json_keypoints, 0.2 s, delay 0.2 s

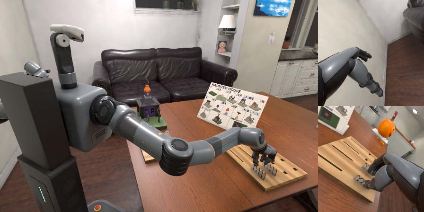R 389 -782 95, 7 -7 -99, 75 -65 10, 26, tips 17 26 123, 25 68 125, 6 68 124, -13 40 66. L 297 740 273, 11 32 -94, -31 -89 -34, 96, tips 17 13 122, 29 -106 123, 6 -107 125, -18 -107 121. Base. Camera -396 -650 673, 81 42 -42, 46 -89 1
{"right": {"points": [379.9, -774.0, 214.8, 371.5, -767.1, 93.1, 406.2, -796.9, 97.7], "thumb": [17.1, 25.6, 123.3], "index": [25.4, 68.0, 124.7], "middle": [5.6, 68.3, 124.2], "ring": [-13.1, 40.4, 66.5]}, "left": {"points": [283.0, 701.0, 385.9, 278.4, 688.5, 253.3, 314.6, 791.3, 293.1], "thumb": [16.9, 12.7, 122.0], "index": [29.1, -106.0, 123.5], "middle": [5.6, -106.9, 124.6], "ring": [-18.0, -107.0, 121.0]}, "base": [0.0, 0.0, 0.000]}

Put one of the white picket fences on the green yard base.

{"right": {"points": [380.3, -772.2, 213.8, 372.1, -765.5, 92.1, 406.7, -795.2, 96.8], "thumb": [17.2, 25.6, 123.3], "index": [25.3, 67.9, 124.0], "middle": [5.6, 68.4, 124.2], "ring": [-13.3, 40.4, 66.6]}, "left": {"points": [282.7, 701.2, 385.6, 278.1, 688.8, 253.0, 314.3, 791.5, 292.8]}}
